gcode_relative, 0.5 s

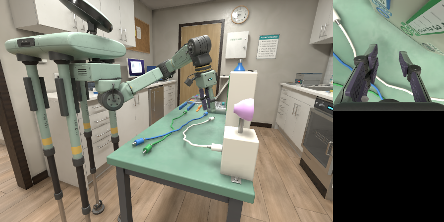R 722 43 1002, 21 15 -97, 57 -82 0, 38. Base. Camera 796 -627 1154, -37 89 -26, 93 38 0

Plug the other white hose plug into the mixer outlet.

G91 G1 X-9.7 Y122.6 Z-22.6 A0.2 B0.1 C17.3 S38.0
